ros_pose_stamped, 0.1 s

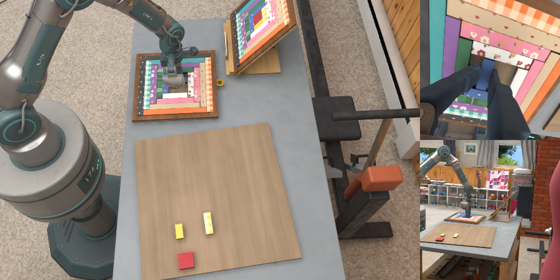R 386 370 25, 2 -3 -100, 20 -98 3, 19. Base. Camera 693 -458 1163, -12 47 -88, 98 18 -4
pose: {position: {x: 0.3863, y: 0.3704, z: 0.0253}, orientation: {x: 0.995, y: 0.101, z: 0.007, w: 0.013}}
gripper: {position: 0.0193}
base: {forward: 0.0000, left: 0.0000, turn_left: 0.000}

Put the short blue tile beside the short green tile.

pose: {position: {x: 0.3854, y: 0.3702, z: 0.0244}, orientation: {x: 0.995, y: 0.103, z: 0.006, w: 0.015}}
gripper: {position: 0.0343}
